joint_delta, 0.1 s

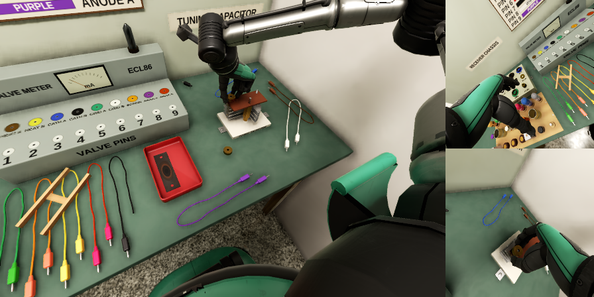R joints 120 51 -122 110 68 -93 128, 508 -285 904, 0 0 -100, 35 -94 0, 26, tips 16 27 124, 24 68 125, 6 68 125, -11 43 56, -22 42 51. L joints 85 127 -52 140 105 -65 20, 320 378 1071, 0 0 -100, -100 0 0, 96, tips 15 12 123, 21 -106 124, 4 -106 125, -13 -107 122, -28 -104 102. Torso joints 221. Base. Head -28 47. Camera 134 -37 1261, 49 -32 -81, -46 -89 7

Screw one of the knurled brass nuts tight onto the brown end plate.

R527623479598376658231501t500499500i500500500m500501500r501498506l501498504 B500500500
